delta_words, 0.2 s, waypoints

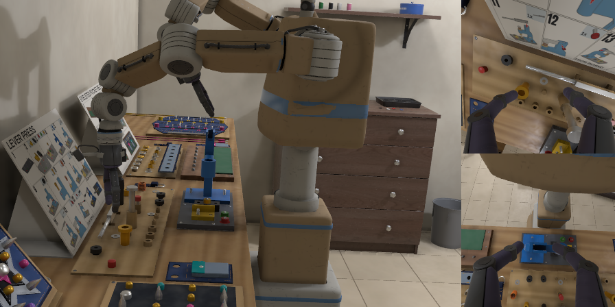R -42 282 1623, 51 86 2, 3 1 -100, 47, tips 0 -32 146, 0 32 146. L -260 474 1329, 5 100 -8, -35 9 93, 76, tips 0 51 147, 0 -41 143. Base. Camera 562, 1 24 97, 100 -5 0

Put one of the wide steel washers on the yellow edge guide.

R near 1 tipaway 0 close 1t500500500i500500500 L right 2 down 37 away 8 tipaway 4 cw 15 tipleft 1 close 18t500492497i500512487 B500499499
